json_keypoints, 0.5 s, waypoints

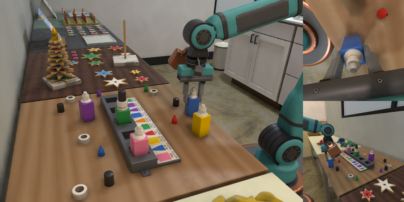R 470 30 61, 0 0 -100, 100 4 0, 39. Base. Camera 717 821 454, -11 -89 -44, -99 12 2
{"arm": {"points": [469.7, 29.8, 181.4, 440.2, 28.8, 61.3, 499.5, 31.2, 61.4]}, "base": [0.0, 0.0, 0.000]}

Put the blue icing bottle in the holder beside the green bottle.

{"arm": {"points": [523.6, 30.0, 204.4, 495.9, 27.9, 84.4, 551.3, 32.4, 84.4]}}
